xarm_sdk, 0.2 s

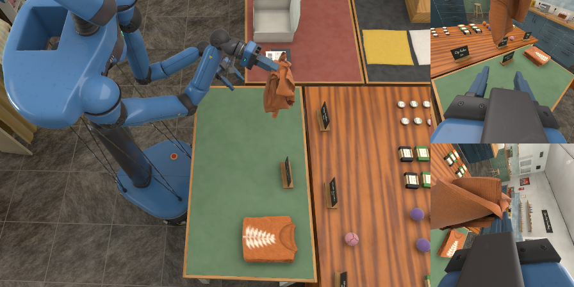R 646 -17 665, 89 -42 -21, 19 -9 98, 5. L 512 149 334, 70 -63 -34, -67 -74 0, 57. Base. Camera 508 -812 1699, -6 43 -90, 100 3 -5
right.set_servo_cartesian([646.1, -17.5, 665.4, 101.9, 0.1, 64.9])
right.set_gripper_position(41)
left.set_servo_cartesian([512.4, 148.8, 334.3, -179.4, -70.1, -42.8])
left.set_gripper_position(515)
base.move(0.0, 0.0, 0.0)

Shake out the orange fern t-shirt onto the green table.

right.set_servo_cartesian([646.1, -17.4, 665.3, 101.8, 0.0, 64.9])
right.set_gripper_position(20)
left.set_servo_cartesian([512.4, 148.9, 334.2, -179.2, -70.1, -43.0])
left.set_gripper_position(517)
base.move(0.0, -0.1, 0.0)
